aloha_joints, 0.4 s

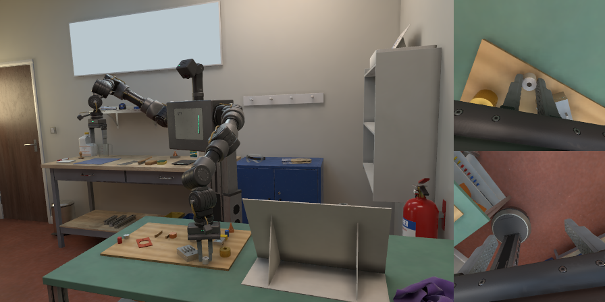R joints 140 46 -130 115 -75 29 151, 454 -365 390, 0 0 -100, 0 -100 0, 110. L joints 77 36 -118 35 -59 22 -42, 592 534 32, 0 0 -100, 64 -77 0, 23. Torso joints 874. Base. Camera 1384 1324 557, -76 -64 -14, -64 77 -4
[1.342, 0.626, -2.067, 0.606, -1.024, 0.383, -0.740, 0.21, 2.452, 0.803, -2.275, 2.016, -1.315, 0.510, 2.637, 1.00, 0.874, 0.000, 0.000, 0.000]

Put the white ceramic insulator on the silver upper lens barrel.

[1.480, 0.724, -2.017, 0.809, -1.141, 0.289, -0.712, 0.00, 2.453, 0.805, -2.275, 2.018, -1.316, 0.510, 2.637, 1.00, 0.874, 0.000, 0.000, 0.000]
